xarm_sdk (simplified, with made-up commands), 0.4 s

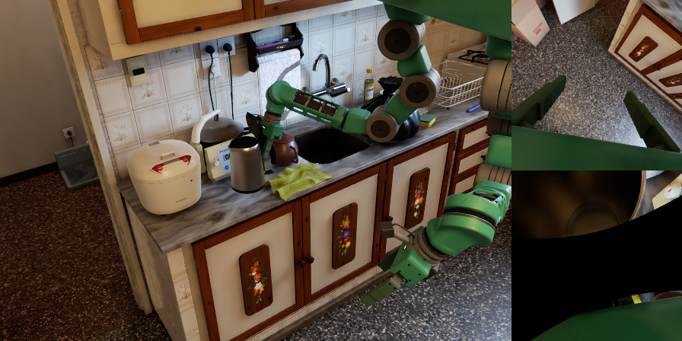R 402 -459 173, 37 13 -92, 33 -94 0, 29. L 322 338 272, 45 -37 -81, -67 -74 -3, 104. Base. Camera 653 944 930, -14 -86 -50, -98 20 -7
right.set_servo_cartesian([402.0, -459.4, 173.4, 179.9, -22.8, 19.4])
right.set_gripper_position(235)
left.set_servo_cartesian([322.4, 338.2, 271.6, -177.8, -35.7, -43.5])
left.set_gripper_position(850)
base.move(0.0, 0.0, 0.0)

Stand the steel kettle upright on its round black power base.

right.set_servo_cartesian([346.3, -491.5, 239.8, 179.8, -23.8, 14.6])
right.set_gripper_position(0)
left.set_servo_cartesian([322.6, 338.0, 271.4, -177.8, -35.8, -43.5])
base.move(0.0, 0.1, 0.0)
